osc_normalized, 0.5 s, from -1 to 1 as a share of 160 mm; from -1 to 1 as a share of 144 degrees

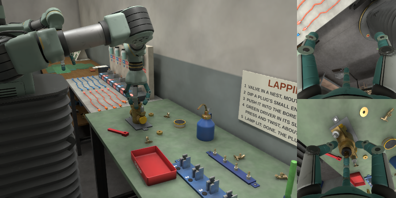R 498 -4 97, 0 0 -100, 51 -86 0, 52, tips 0 -34 147, 29 17 147, -29 17 147. L 248 409 221, 0 0 -100, 0 -100 0, 142, tips 0 82 147, 71 -41 147, -71 -41 147. Base. Camera 104 -958 468, 40 86 -32, 90 -43 -3

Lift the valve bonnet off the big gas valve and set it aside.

[-0.001, 0.000, -0.006, 0.000, 0.000, 0.000, 0.31, 0.000, 0.013, -0.001, -0.013, -0.010, 0.000, 0.013, -0.007, 0.000, 0.000, 0.000, 0.000, 0.000, 0.000, 0.000, -1.00, 0.000, 0.000, 0.000, 0.000, 0.000, 0.000, 0.000, 0.000, 0.000, 0.000, 0.000, 0.000]
